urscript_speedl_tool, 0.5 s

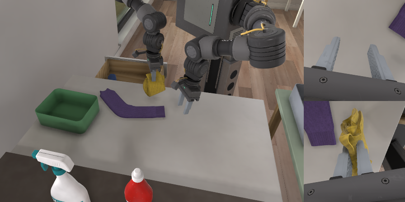R 10 724 1027, 1 100 0, -17 0 99, 9. L 137 720 804, -16 98 -6, -34 0 94, 48. Base. Camera 1663, 0 65 76, 100 0 0

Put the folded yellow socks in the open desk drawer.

speedl(in_tool([0.000, 0.000, 0.000, 0.00, 0.00, 0.00]), a=5) # right
rq_move(243) # right
speedl(in_tool([0.000, 0.000, 0.000, 0.00, 0.00, 0.00]), a=5) # left
rq_move(144) # left
set_base([0.000, 0.000, -0.613])
